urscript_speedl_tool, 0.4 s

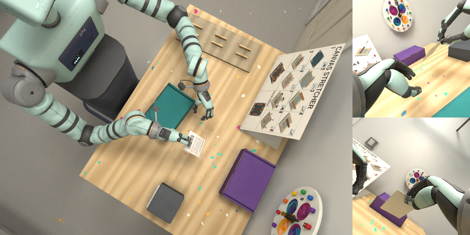R 48 858 79, 73 66 -19, 57 -73 -36, 0, tips 13 36 103, 18 44 104, 3 46 104. L 100 916 188, -27 86 -44, -76 9 65, 29, tips 12 -19 104, 18 -60 106, 4 -60 105. Base. Camera 1902, 1 98 19, 100 -1 0

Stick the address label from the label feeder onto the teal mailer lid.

speedl(in_tool([0.007, -0.001, -0.005, 0.00, 0.00, 0.00]), a=5) # right
rq_move(255) # right
set_thumb([0.000, 0.000, 0.000]) # right
set_index([0.000, 0.000, 0.000]) # right
set_middle([0.000, 0.000, 0.000]) # right
speedl(in_tool([-0.002, 0.006, -0.005, 0.00, 0.00, 0.00]), a=5) # left
rq_move(163) # left
set_thumb([0.000, 0.000, 0.000]) # left
set_index([0.000, 0.000, 0.000]) # left
set_middle([0.000, 0.000, 0.000]) # left
set_base([-0.100, 0.171, -0.192])
